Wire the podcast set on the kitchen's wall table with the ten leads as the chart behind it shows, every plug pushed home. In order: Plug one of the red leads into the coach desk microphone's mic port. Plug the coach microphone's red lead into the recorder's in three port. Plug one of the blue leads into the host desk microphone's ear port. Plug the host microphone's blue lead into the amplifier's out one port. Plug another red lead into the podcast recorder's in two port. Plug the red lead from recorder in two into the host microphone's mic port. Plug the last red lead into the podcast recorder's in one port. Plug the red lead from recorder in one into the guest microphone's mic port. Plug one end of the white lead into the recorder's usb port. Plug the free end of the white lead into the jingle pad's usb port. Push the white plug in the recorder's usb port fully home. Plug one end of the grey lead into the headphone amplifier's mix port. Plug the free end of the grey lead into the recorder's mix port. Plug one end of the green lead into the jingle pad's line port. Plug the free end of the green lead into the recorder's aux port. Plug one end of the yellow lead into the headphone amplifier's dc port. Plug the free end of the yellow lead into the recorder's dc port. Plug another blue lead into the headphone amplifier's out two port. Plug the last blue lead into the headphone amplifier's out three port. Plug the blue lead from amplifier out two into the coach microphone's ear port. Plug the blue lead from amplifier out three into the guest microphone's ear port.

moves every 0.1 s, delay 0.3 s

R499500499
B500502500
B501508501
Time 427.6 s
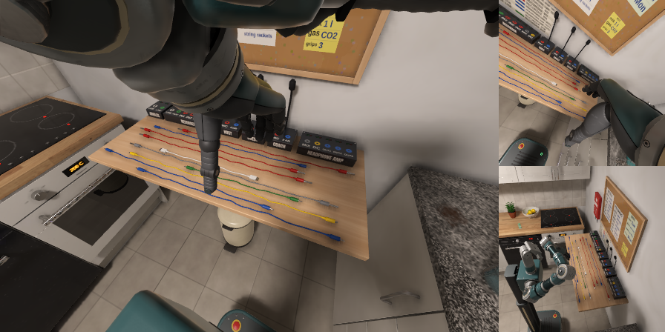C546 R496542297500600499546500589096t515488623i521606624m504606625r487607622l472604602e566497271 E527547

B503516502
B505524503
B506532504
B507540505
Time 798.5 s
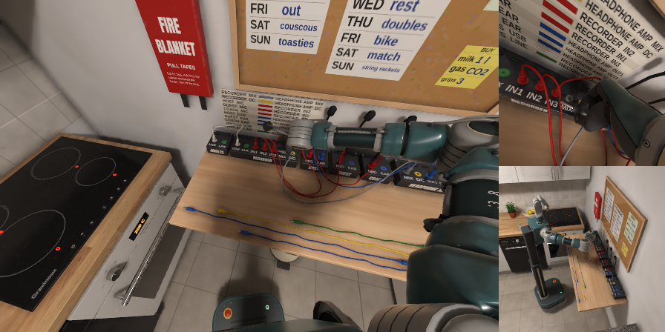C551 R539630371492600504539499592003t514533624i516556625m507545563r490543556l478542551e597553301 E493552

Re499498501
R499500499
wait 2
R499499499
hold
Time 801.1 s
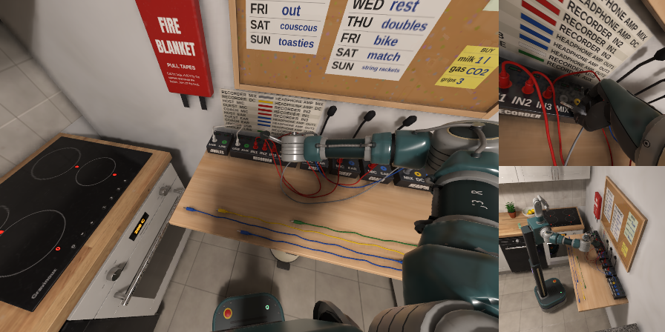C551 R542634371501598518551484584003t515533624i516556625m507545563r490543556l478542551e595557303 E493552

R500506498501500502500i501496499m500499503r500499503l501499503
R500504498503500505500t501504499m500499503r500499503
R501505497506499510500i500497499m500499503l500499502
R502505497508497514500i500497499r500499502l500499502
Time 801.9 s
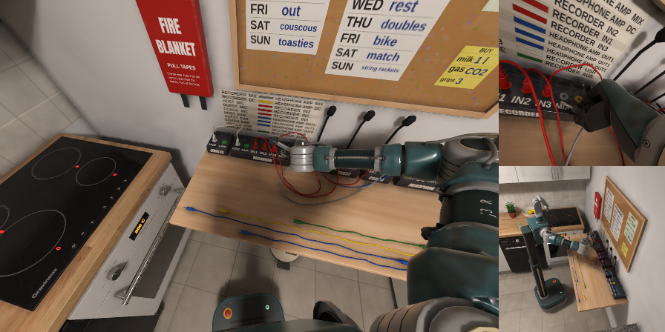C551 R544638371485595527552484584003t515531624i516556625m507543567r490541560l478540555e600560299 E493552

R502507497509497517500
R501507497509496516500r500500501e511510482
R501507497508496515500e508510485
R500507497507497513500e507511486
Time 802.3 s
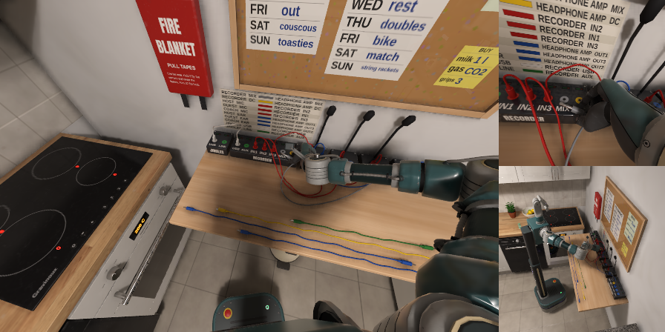C551 R544638371463584540552483584004t515531624i516556625m507543569r490541561l479540556e607564290 E493552

Re504509491
R499505498501499503500
hold
hold
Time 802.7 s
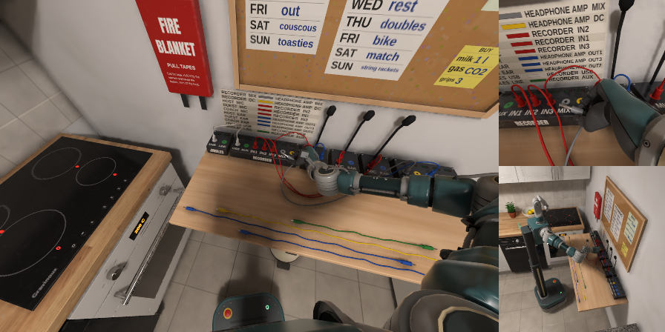C551 R544638371446570547552483584004t515531624i516556626m507543569r490541562l479540556e611568283 E493552

hold
R499505498502499505500
R499506498505498510500e503517487
R499507498505498511500e504521483
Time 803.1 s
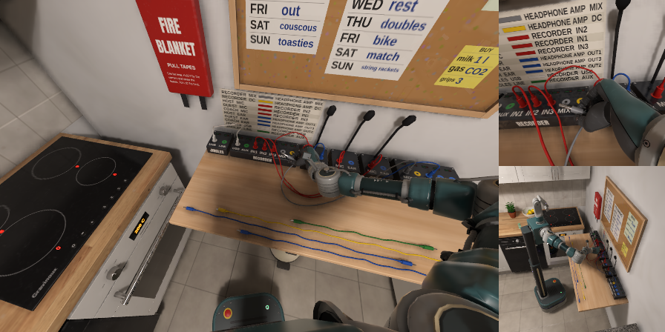C551 R544638371445569547552483584004t515531624i516556626m507543569r490541562l479540556e611568282 E493552

R498507497504498510500e502527481
R498508498504498509500e500533477
R499509498503499508500e499528480
R499510499e498517489
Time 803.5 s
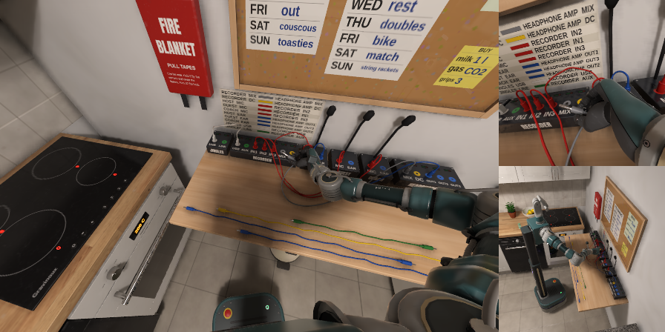C551 R544637371437559551552483584004t514532624i516557626m507543569r490541562l480540555e613575277 E493552

Re498510496
hold
Rt501505499i501496499m500500501
R497508500t501510498i501491497
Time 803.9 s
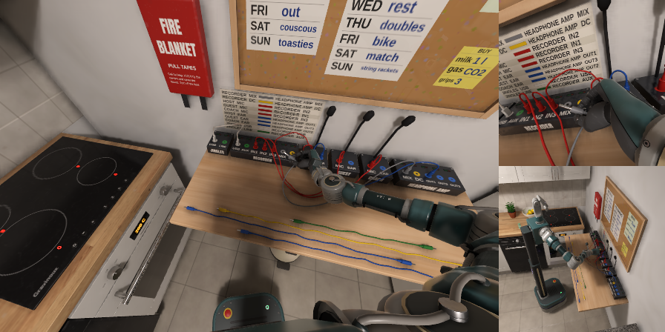C551 R545637371435556552552482584004t514532624i516557626m507543569r491541562l481540555e613580273 E493552

R498506500t502516496i503486495m500500498r499500498l498501499
R498502499500500503500t502518494i503483493m500500497r499500497l499500498e500506495
R498497498500500502500l499500498e501505493
R498490496501500501500t502517494i502482493m500500497r500501497l499500498e503501492
R498483493501500500500m500500497e505497491
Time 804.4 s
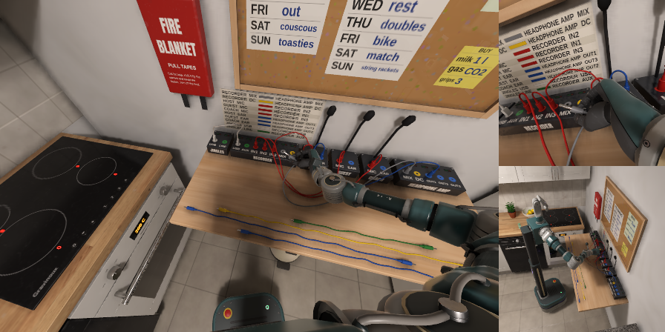C551 R545637371435556552552483584001t514534624i517556626m507544569r490541561l480540554e614580272 E493552

R497479491503499497500i503483493r500501498l500501499
R494481490504497494500m500501498r500501498l500501499
R494485492505495490500
R493489494505494486500
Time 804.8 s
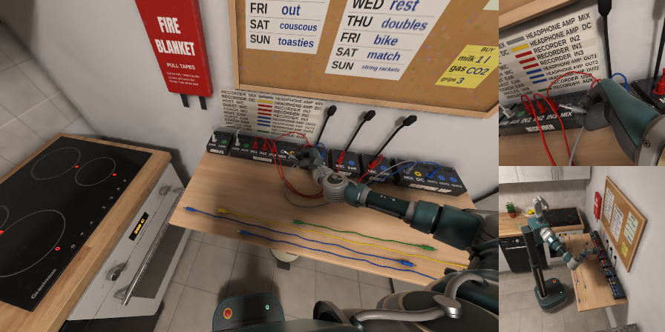C551 R544633368436556552551482584001t514534624i516556626m507544565r490542558l478540552e615579268 E493552

R493491495506493484500m500501498
R493491494507492483500
R494491494507492483500
R493492494507493483500
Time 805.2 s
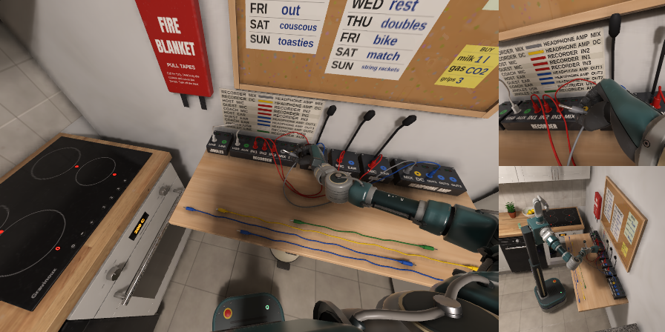C551 R542628366442563551541469586002t514534624i516556626m507545564r490543556l478541551e616576268 E493552

R493493495507493482500
R493492495507493482500
R493493495506493483500
R492494496507493483500
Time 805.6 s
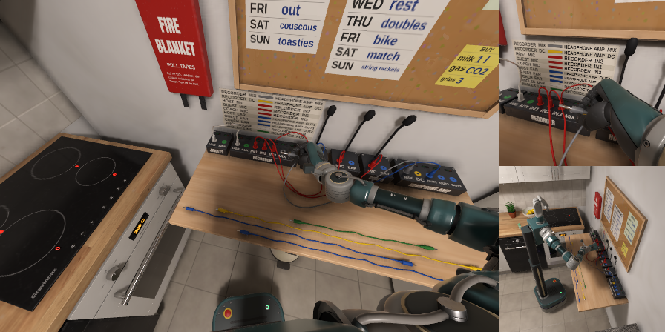C551 R541625364452571552523452585002t514534624i516556626m507546562r490543556l478541551e616574268 E493552

R491496498507492483500e499495505
R490497499507492483500
R491498501506493483500
R490500501506493482500
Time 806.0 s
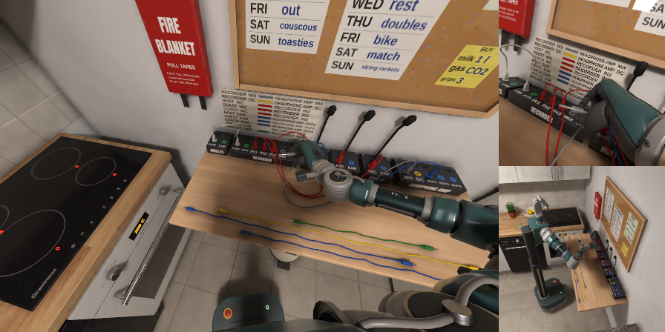C551 R538623363465576555501441581002t514534624i516556626m507546562r490543556l478541551e616573269 E493552

R492499503507493482500
R495499504507493483500
R497499506507493483500
R497499506507492483500
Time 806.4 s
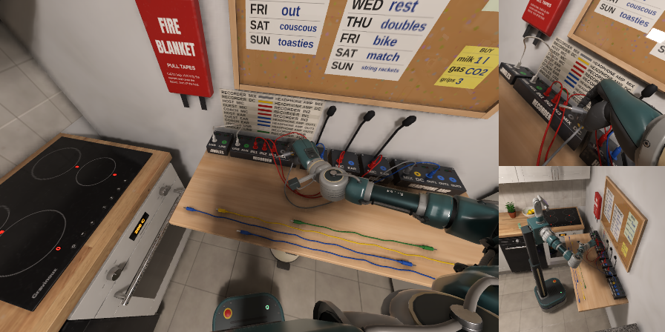C551 R536623363477578558480438576002t514534624i516556626m507546562r490543556l478541551e615573271 E493552

R497499507507492483500
R498500507506493483500
R498500507506493482500
R498500506507493482500
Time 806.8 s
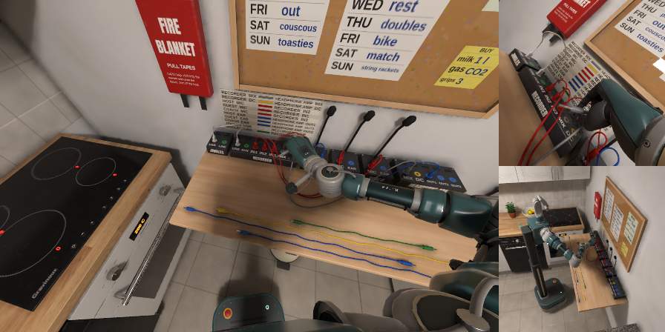C551 R535623367490575565454439564002t514534624i516556626m507546562r490543556l478541551e614573274 E493552

R497500506507493483500
R497500507507493483500
R498500507506493483500e497494509
R499500507506493483500e497492509
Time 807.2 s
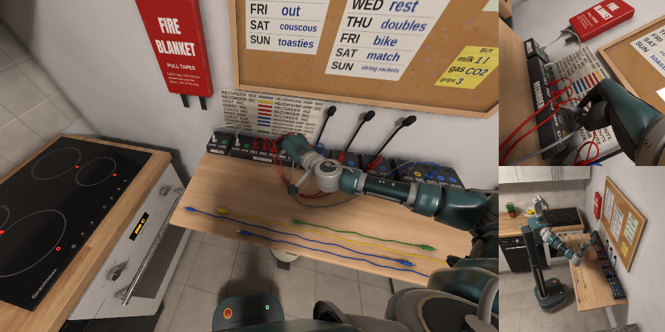C551 R535623370502570571434447553002t514534624i516556626m507546562r490543556l478541551e613572277 E493552

R499499507507493483500
R498500506507492482500
R498501506507492482500
R498500507506493483500
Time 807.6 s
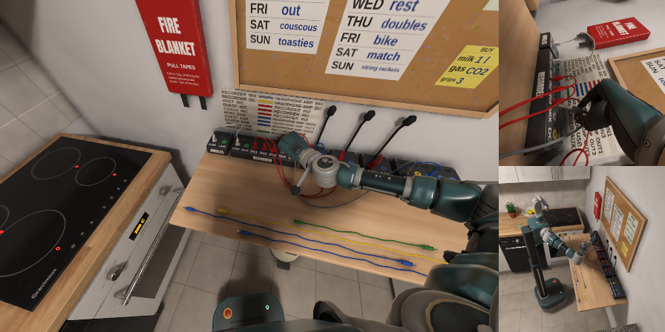C551 R535623374510562578418461542002t514534624i516556626m507546562r490543556l478541551e611570281 E493552

R498500506506493484500
R498500506506494484500
R499500504505495487500
R499499503503496491500
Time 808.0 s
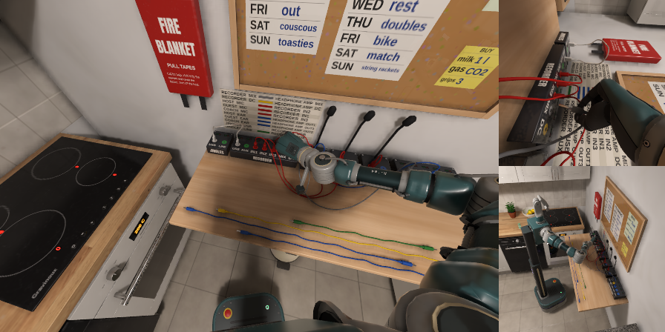C551 R535623377515552584408477531002t514534624i516556626m507546562r490543556l478541551e610569283 E493552

R499500501502498495500
R499499500
hold
hold
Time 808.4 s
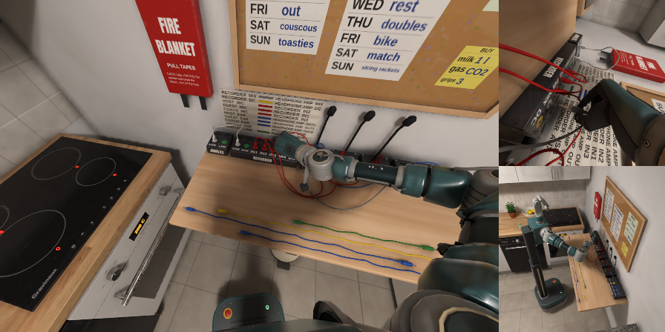C551 R535623379517543588403493522002t514534624i516556626m507546562r490543556l478541551e609567286 E493552

hold
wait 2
R500506501501500501500
R501512503503500503500t504525490i505475488m500499501
R500514502t504530487i506471485
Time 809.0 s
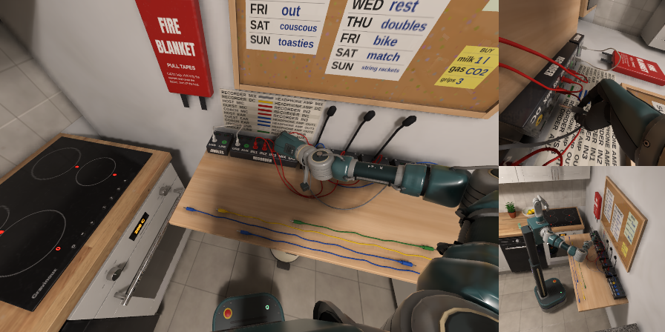C551 R535623380517542589403494522002t514534624i516556626m507546562r490543556l478541551e609567286 E493552

R499510500i506470484
R498504498t504530487
R499501498t504523491i504477489m500501499l500501499
Rt503515495i502485494r500501499
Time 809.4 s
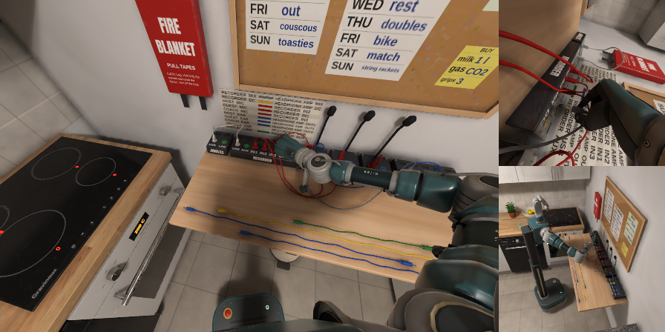C551 R535627381516541590403491522000t514535624i516555625m507545563r490543556l478541551e608572285 E493552

Rt504515496i502486495
hold
hold
hold
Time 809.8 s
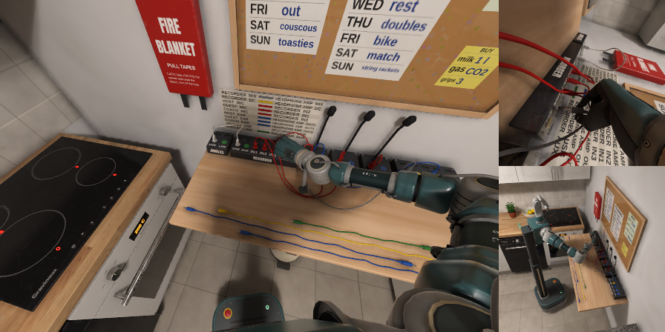C551 R535628381516541590403491522002t513534624i516555625m507546562r490543556l478542550e608573285 E493552

hold
hold
hold
R499498499
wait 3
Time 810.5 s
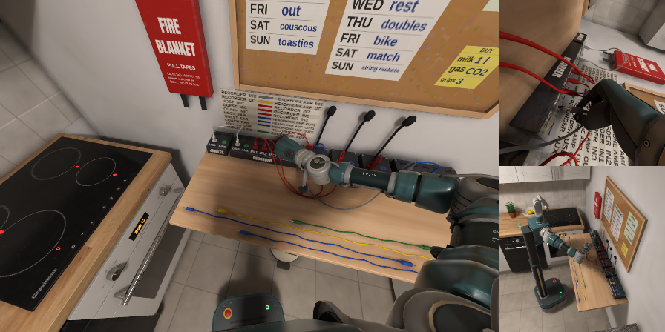C551 R535628381516541590403491522002t513534625i517555626m507546562r490543556l478542550e608573285 E493552

R499500499502500505500
R500501499503500508500e501512493
R501503498502500507500t503518494i502483493
R500501499t503517495i502484494
hold
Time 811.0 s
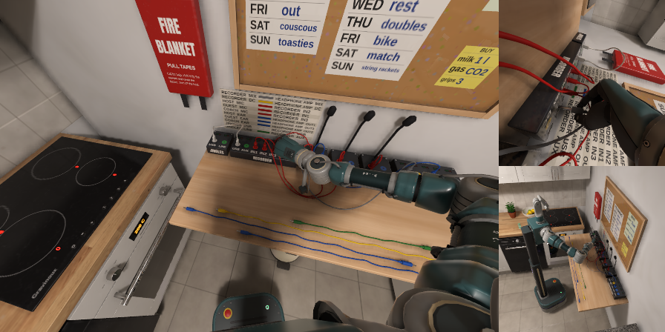C551 R535628381515540591403486522002t513534625i517555626m507546562r490543556l478542550e608575284 E493552

R498501499
hold
hold
hold
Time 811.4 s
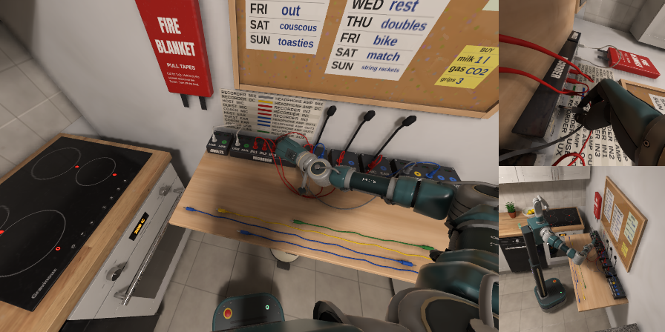C551 R536629381513539591404482521002t513534625i516555626m507546562r490543556l478542550e608576283 E493552

hold
R499504498
R498509498
R499509498501500505500
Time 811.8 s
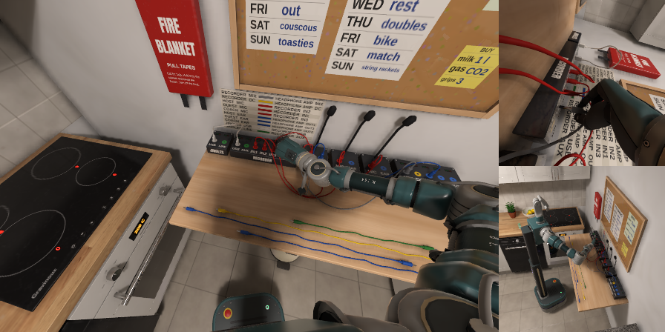C551 R536629381513539591404482521002t513534625i516555626m507546562r490543556l478542550e608576283 E493552

R500506499502500510500
R501507498502500513500t504520493i503480492
R501508498501500513500t505522492i504477490
R500509497t506524491i502474488
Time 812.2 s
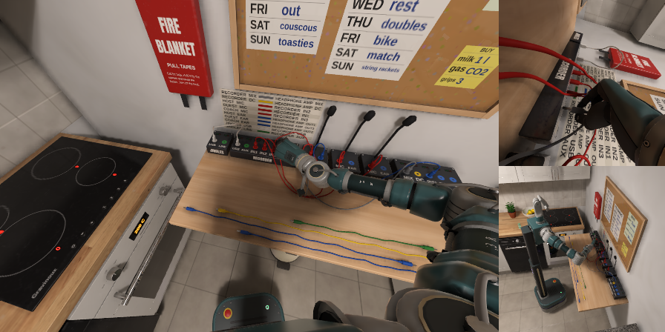C551 R536631381511539592405478521002t512534625i516556626m507546562r490543556l478542550e608580282 E493552

R500509496500499503500t507524490i497472486
R500509496t510526488i503469483
R501510497499500500500t512527488i505467483
R500512497i505467482
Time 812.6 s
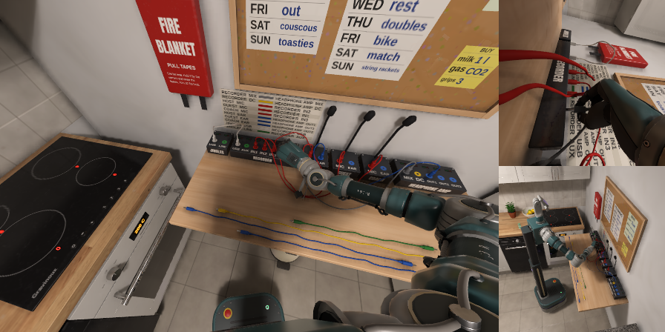C551 R536633381506538592409464521000t507539623i518556626m507546562r490543556l478542550e607584280 E493552

R500513496
R500512496
R500512495
R500513495
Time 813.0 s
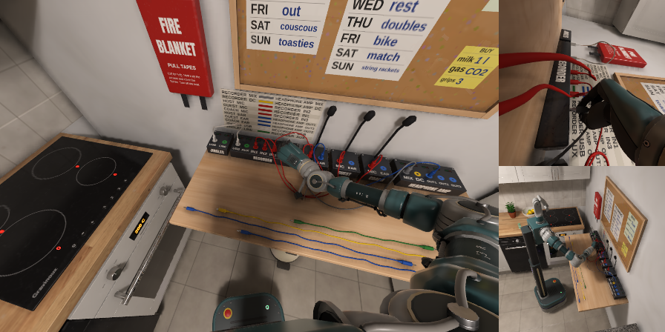C551 R536635382505537593409463520000t505540622i517556626m507546562r490543556l478542550e606586280 E493552

R500515495
hold
R500512495
R499502495
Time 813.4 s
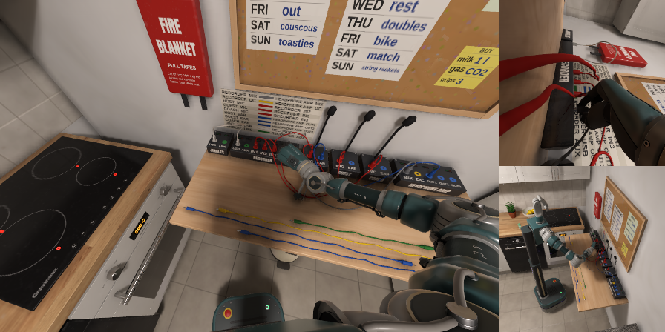C551 R536636382505537593410462520000t505541622i517556626m507546562r490543556l478542550e606586281 E493552

R499495495
R499494495
R499495495
hold
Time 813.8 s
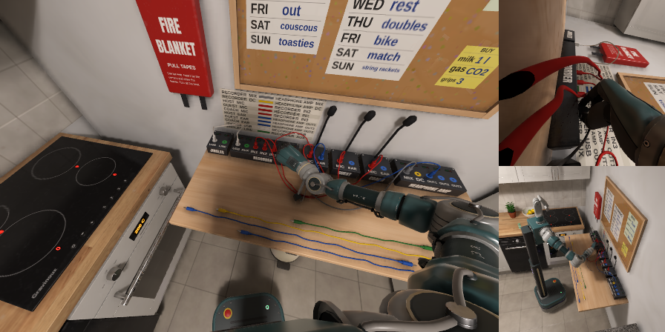C551 R536637382505538592409463520000t505540622i517556626m507546562r490543556l478542550e606587280 E493552

hold
R499497497t506515495i502482493
R499498498500500500500t499500500i500499500
R499499498t500499500i500501500
Rt501499500i500501500
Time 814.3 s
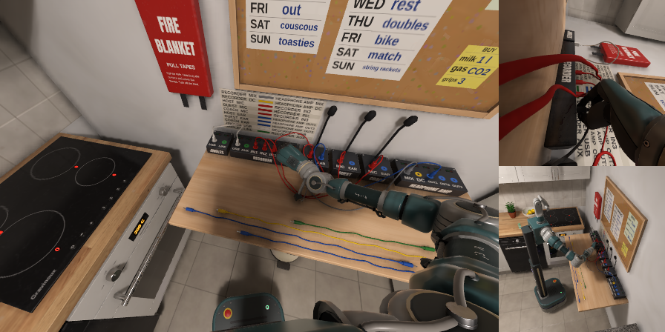C551 R536637381505539592409464521000t507540623i517556626m507546562r490543556l478542550e606586279 E493552

Rt501498500i500501499
R499498499t501497500i500501499
Rt504490500i499508498m500499504r500498504l500498503
Rt506492501i498508498m500499506l500499503
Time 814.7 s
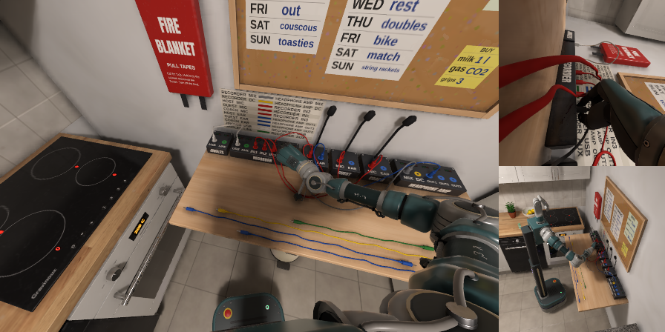C551 R536637381505539592409464521000t506537623i517559627m507546562r490543556l478542550e606586280 E493552

Rt506495501r500498507l500499504
Rt504499501i499501500m499500506r500500504l500499503
Rm499500502r500500504l501498504
Rt502500500i500498501m499500502
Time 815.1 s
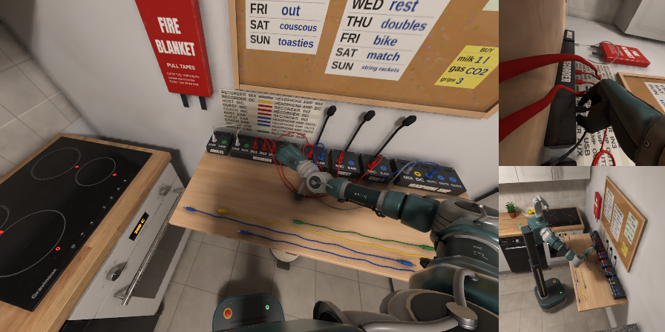C551 R536636381505539592409464521011t511529624i516566625m507544567r490541559l478541553e606586280 E493552

R499499499498500498500t501500500m500500502r500500502l501499504e501494503
R498497500493499494500r500500502l500500502
R498495500489499490500m500500502l500500502
R496493499488498489500m500500502r500499501
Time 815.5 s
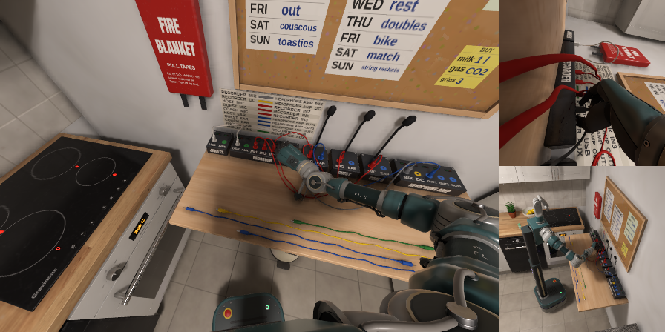C551 R536637381505539592409464521011t514529624i515566625m506544570r490541563l478539557e606586280 E493552

R496493498488498489500
R496494499488498490500r500499501
R496495499488498490500m500500501
R496496499487498490500
